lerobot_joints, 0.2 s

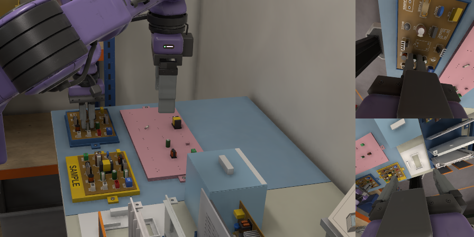R joints 154 54 49 114 90 112 -153, 413 -240 1115, 0 0 -100, -28 -96 0, 94. L joints 147 -3 2 133 11 -16 85, 362 229 840, 0 0 -100, 100 -10 0, 11. Torso joints 723. Base. Camera 106 -1045 1484, 35 83 -44, 93 -36 4
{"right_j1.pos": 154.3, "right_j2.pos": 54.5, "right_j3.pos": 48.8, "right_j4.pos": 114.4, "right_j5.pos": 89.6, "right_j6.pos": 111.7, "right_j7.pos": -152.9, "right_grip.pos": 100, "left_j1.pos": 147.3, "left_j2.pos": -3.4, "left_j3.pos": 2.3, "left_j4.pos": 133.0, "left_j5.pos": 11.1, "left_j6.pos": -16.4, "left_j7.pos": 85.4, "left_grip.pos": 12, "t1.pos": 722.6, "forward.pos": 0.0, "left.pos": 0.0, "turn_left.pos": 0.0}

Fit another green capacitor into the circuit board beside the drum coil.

{"right_j1.pos": 154.3, "right_j2.pos": 54.5, "right_j3.pos": 48.8, "right_j4.pos": 114.4, "right_j5.pos": 89.6, "right_j6.pos": 111.7, "right_j7.pos": -153.0, "right_grip.pos": 100, "left_j1.pos": 147.1, "left_j2.pos": -3.4, "left_j3.pos": 2.3, "left_j4.pos": 133.0, "left_j5.pos": 11.1, "left_j6.pos": -16.2, "left_j7.pos": 85.4, "left_grip.pos": 28, "t1.pos": 722.4, "forward.pos": 0.1, "left.pos": 0.0, "turn_left.pos": 0.0}
